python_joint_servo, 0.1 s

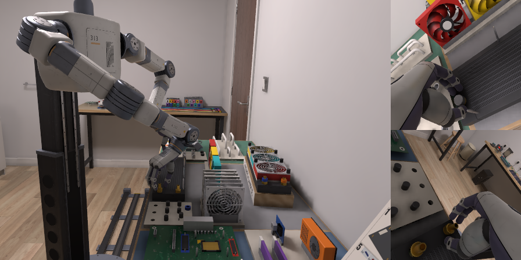R joints 59 -3 -107 62 80 -106 -166, 394 -27 854, -8 -8 -99, -50 -86 11, 30, tips 14 24 124, 25 70 125, 7 70 124, -10 41 61, -22 39 55. L joints 12 74 -88 126 -20 -67 123, 250 335 848, -1 -2 -100, -90 -43 2, 27, tips 15 -25 124, 24 -67 125, 6 -67 126, -10 -41 60, -22 -40 55. Torso joints 861. Base. Camera 888 -906 1299, -37 90 -22, 92 39 3
right.servo_j([1.036, -0.061, -1.868, 1.078, 1.392, -1.843, -2.905])
right.gripper.move(0.030)
right.move_thumb(0.014, 0.024, 0.124)
right.move_index(0.025, 0.070, 0.125)
right.move_middle(0.007, 0.070, 0.124)
right.move_ring(-0.010, 0.041, 0.061)
right.move_little(-0.022, 0.039, 0.055)
left.servo_j([0.218, 1.295, -1.531, 2.195, -0.346, -1.172, 2.151])
left.gripper.move(0.027)
left.move_thumb(0.015, -0.025, 0.124)
left.move_index(0.024, -0.067, 0.125)
left.move_middle(0.006, -0.067, 0.126)
left.move_ring(-0.010, -0.041, 0.060)
left.move_little(-0.022, -0.040, 0.055)
torso.move(0.861)
base.move(0.000, 0.000, 0.000)

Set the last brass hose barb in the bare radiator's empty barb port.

right.gripper.move(0.028)
right.move_thumb(0.015, 0.026, 0.124)
right.move_index(0.024, 0.067, 0.125)
right.move_middle(0.006, 0.069, 0.125)
right.move_ring(-0.010, 0.042, 0.064)
right.move_little(-0.021, 0.039, 0.058)
left.gripper.move(0.026)
left.move_thumb(0.015, -0.027, 0.124)
left.move_index(0.024, -0.068, 0.125)
left.move_ring(-0.010, -0.041, 0.064)
left.move_little(-0.022, -0.040, 0.058)
